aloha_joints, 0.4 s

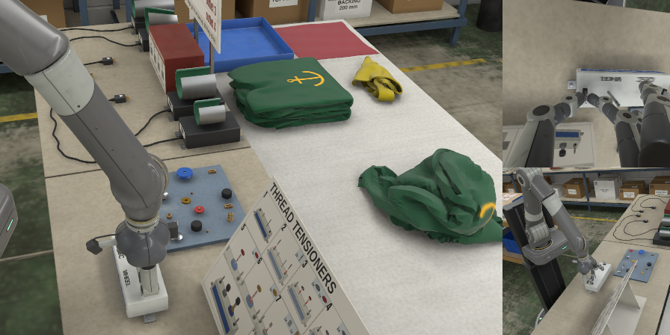R joints 6 19 12 134 -4 33 -117, 426 65 952, -4 10 -99, -34 94 11, 3, tips 0 -15 176, 30 100 175, 0 12 178, -30 100 175. Torso joints 820. Base. Camera 604 -798 1872, 2 81 -59, 100 1 5
[0.097, 0.339, 0.207, 2.337, -0.065, 0.581, -2.038, 0.02, 0.000, -0.015, 0.176, 0.030, 0.100, 0.175, 0.000, 0.012, 0.178, -0.030, 0.100, 0.175, 0.820, 0.000, 0.000, 0.000]

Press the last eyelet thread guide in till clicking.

[0.109, 0.287, 0.229, 2.330, -0.111, 0.652, -2.124, 0.00, 0.000, -0.012, 0.176, 0.030, 0.125, 0.157, 0.000, 0.009, 0.178, -0.030, 0.125, 0.157, 0.820, 0.000, 0.000, 0.000]
